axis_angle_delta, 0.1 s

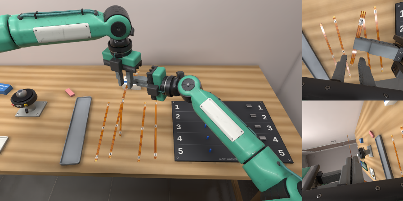R 634 -139 159, 29 95 -14, -4 -13 -99, 1. L 599 -121 171, 0 0 -100, -28 -96 0, 24. Camera 86 -294 610, 70 12 -70, 15 -99 -2

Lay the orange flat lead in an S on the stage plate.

right gripper: 0.0
left position: 0.0 0.0 0.0; rotation: -0.77 -0.48 -0.43 0.1
